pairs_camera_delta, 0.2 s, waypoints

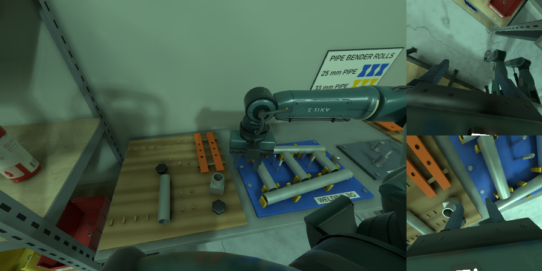R 129 91 480, 3 76 65, 99 4 -10, 50. L -454 305 127, -1 77 64, 88 -30 37, 110. Base. Head -24 40. Camera 490, 0 -77 -64

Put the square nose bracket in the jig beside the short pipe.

R: position x=-50 y=+7 z=-8 rotation rx=-0.5 ry=+1.1 rz=+2.9 | L: position x=+0 y=+0 z=+0 | base forward=+0 left=+0 turn_left=+0.0
